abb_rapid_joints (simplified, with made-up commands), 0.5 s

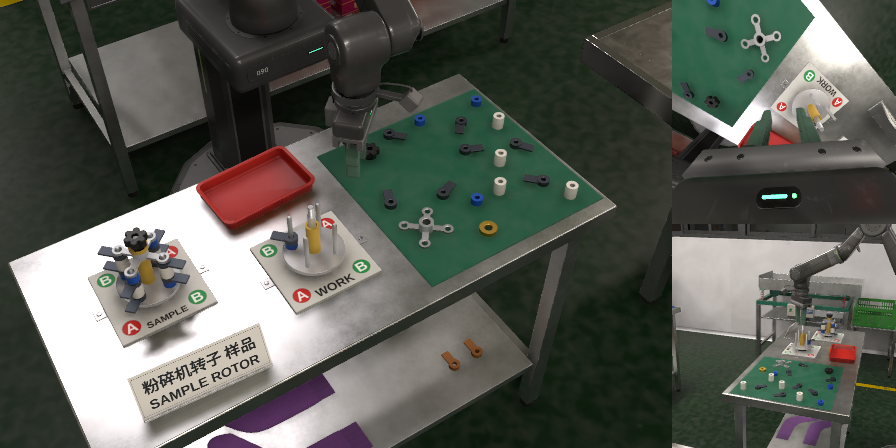R joints 7 46 71 0 63 130, 623 -135 894, 0 0 -100, 69 -73 0, 35. Torso joints 413. Base. Camera 1450 -664 1802, -59 35 -73, 54 84 -3
MoveAbsJ [6.9,46.3,70.8,-0.2,63.1,129.7], v10, fine, tool0;
g_MoveTo 35.4;
Set_torso [412.6];
Set_base [0.0,0.0,0.0];

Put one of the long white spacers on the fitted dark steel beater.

MoveAbsJ [-6.4,50.4,70.2,0.1,59.5,142.9], v300, fine, tool0;
